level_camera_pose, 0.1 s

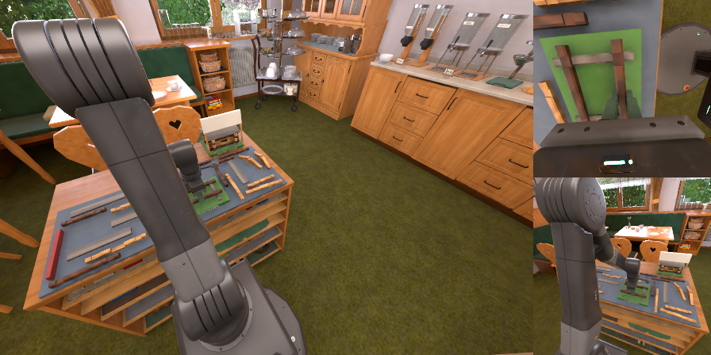R -265 581 480, 0 100 0, 53 0 -85, 15. Base. Camera 1402, 0 70 72, 100 0 0
R434645370500600500553500415015 B500500500

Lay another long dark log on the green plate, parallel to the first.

R434648370500600500553500415009
